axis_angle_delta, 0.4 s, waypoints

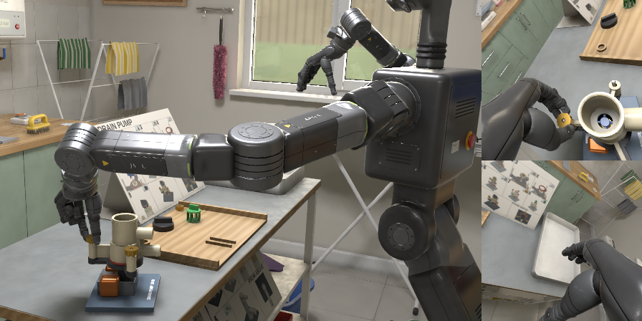R 392 -190 370, 0 0 -100, 100 0 0, 96, tips 15 -12 123, 21 106 124, 4 106 125, -13 107 122, -28 104 102. L 403 634 129, -11 -9 -99, -91 41 6, 16, tips 18 -31 124, 23 -61 125, 5 -62 125, -10 -42 57, -22 -42 51. Base. Camera -451 1282 539, 59 -77 -23, -79 -61 4

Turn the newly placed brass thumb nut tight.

right position: 0.1 0.0 0.0
left position: 0.1 0.1 -0.1; rotation: 0.12 0.11 0.99 24.4; gripper: 2.2; thumb: 0.0 0.3 0.0; index: 0.0 -0.3 0.0; middle: 0.0 -0.2 0.0; ring: 0.0 0.0 0.0; little: 0.0 0.1 0.0
base: 0.0 0.0 0.0
